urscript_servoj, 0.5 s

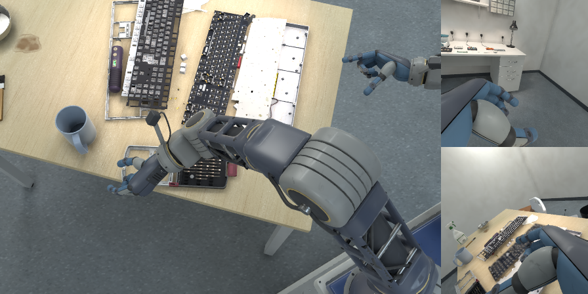R joints 20 28 0 136 -70 -68 103, 635 -82 296, 12 96 -25, 98 -16 -13, 61, tips 13 -11 103, 13 89 104, 5 37 62, -9 33 55. L joints 28 35 9 106 85 -59 24, 682 499 298, 60 58 -54, 70 -72 0, 26, tips 12 -13 104, 12 -66 105, 5 -37 63, -8 -34 56. Torso joints 541. Camera 337 449 1120, 33 -19 -92, -49 -87 0
servoj([0.3501, 0.4855, -0.0068, 2.3772, -1.2183, -1.1861, 1.7900]) # right
rq_move(63) # right
set_thumb([0.013, -0.011, 0.103]) # right
set_index([0.013, 0.089, 0.104]) # right
set_middle([0.005, 0.037, 0.062]) # right
set_ring([-0.009, 0.033, 0.055]) # right
servoj([0.4964, 0.6176, 0.1541, 1.8424, 1.4891, -1.0211, 0.4179]) # left
rq_move(173) # left
set_thumb([0.012, -0.013, 0.104]) # left
set_index([0.012, -0.066, 0.105]) # left
set_middle([0.005, -0.037, 0.063]) # left
set_ring([-0.008, -0.034, 0.056]) # left
set_torso([0.541])

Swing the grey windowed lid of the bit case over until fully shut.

servoj([0.3502, 0.4871, -0.0068, 2.3772, -1.2184, -1.1870, 1.7887]) # right
rq_move(62) # right
set_thumb([0.013, -0.010, 0.103]) # right
set_index([0.014, 0.089, 0.104]) # right
servoj([0.4398, 0.8994, 0.2299, 1.5708, 1.7337, -1.1562, 0.2736]) # left
rq_move(172) # left
set_thumb([0.013, -0.012, 0.105]) # left
set_index([0.013, -0.065, 0.105]) # left
set_ring([-0.009, -0.034, 0.056]) # left
